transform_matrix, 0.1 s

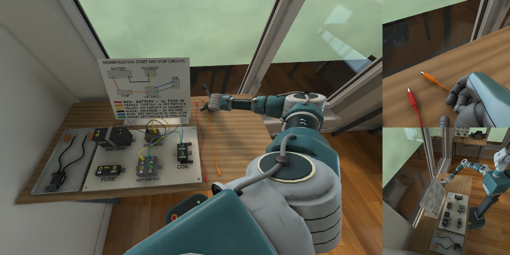R 562 -374 4, 41 38 -83, 30 -91 -27, 9, tips 17 30 106, 18 64 108, 6 44 74, -10 41 67, -22 39 60. Base. Head -29 57. Camera 113 -38 645, 47 -26 -84, -48 -88 0
matrix: 0.860 0.303 0.410 0.562 0.141 -0.915 0.378 -0.374 0.490 -0.267 -0.830 0.004; gripper: 0.009; thumb: 0.017 0.030 0.106; index: 0.018 0.064 0.108; middle: 0.006 0.044 0.074; ring: -0.010 0.041 0.067; little: -0.022 0.039 0.060
base: 0.000 0.000 0.000
head: -0.499 1.001

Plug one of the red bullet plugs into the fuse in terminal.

matrix: 0.861 0.302 0.409 0.556 0.140 -0.914 0.380 -0.391 0.489 -0.270 -0.830 0.005; gripper: 0.010; thumb: 0.017 0.029 0.106; index: 0.017 0.066 0.109; ring: -0.010 0.040 0.066; little: -0.021 0.039 0.060
head: -0.498 1.000
